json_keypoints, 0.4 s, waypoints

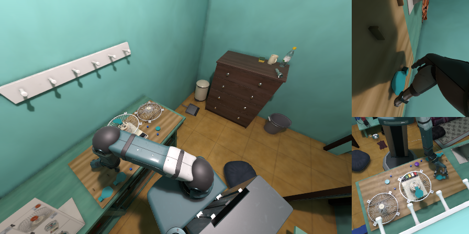R 558 422 825, 73 -2 -68, 10 99 8, 67, tips 15 -9 124, 15 102 125, 7 44 74. Base. Camera 5 132 1666, 54 -35 -77, -54 -84 0
{"arm": {"points": [470.0, 424.0, 906.9, 553.4, 378.3, 821.7, 562.2, 465.0, 828.6], "thumb": [14.7, -9.3, 123.9], "index": [14.9, 102.2, 124.6], "middle": [6.6, 43.9, 74.2]}, "base": [0.0, 0.0, 0.000]}

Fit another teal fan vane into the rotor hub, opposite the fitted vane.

{"arm": {"points": [467.9, 423.5, 881.8, 560.5, 385.3, 805.0, 564.4, 462.9, 810.7], "thumb": [14.7, -3.3, 124.9], "index": [14.9, 94.3, 125.6], "middle": [6.6, 43.9, 74.3]}}
